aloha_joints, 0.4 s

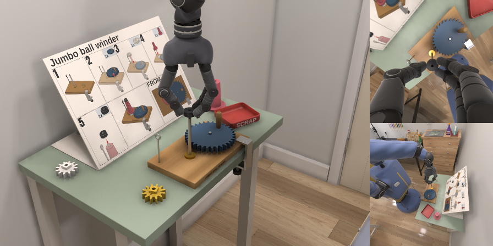R joints 157 11 -126 111 -45 54 -41, 590 55 163, 0 1 -100, -61 -79 0, 19, tips 0 -22 177, 15 20 178, -15 19 177. Torso joints 319. Base. Camera -44 681 651, 62 -60 -51, -70 -71 -1
[2.732, 0.187, -2.198, 1.932, -0.793, 0.943, -0.722, 0.13, 0.000, -0.022, 0.177, 0.015, 0.020, 0.178, -0.015, 0.019, 0.177, 0.319, 0.000, 0.000, 0.000]

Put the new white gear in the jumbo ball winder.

[2.642, 0.230, -2.073, 1.915, -0.988, 0.904, -0.327, 0.03, 0.000, -0.012, 0.174, 0.015, 0.013, 0.175, -0.015, 0.016, 0.177, 0.319, 0.000, 0.000, 0.000]
